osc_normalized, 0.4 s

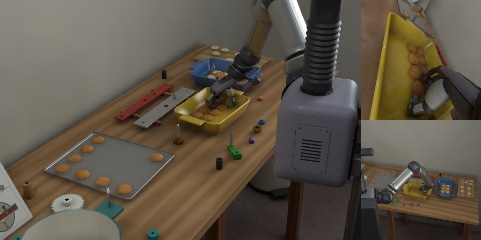R 364 -450 8, 0 0 -100, 90 45 0, 25, tips 14 13 90, 13 64 91, 6 37 57, -8 35 51. Base. Camera 17 1021 822, 27 -83 -49, -95 -30 -3

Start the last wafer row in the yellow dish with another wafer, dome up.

[0.017, 0.043, 0.350, 0.000, 0.000, 0.000, 0.37, 0.000, 0.000, 0.000, 0.000, 0.000, 0.000, 0.000, 0.000, 0.021, 0.000, -0.003, 0.020, 0.000, 0.000, 0.000]
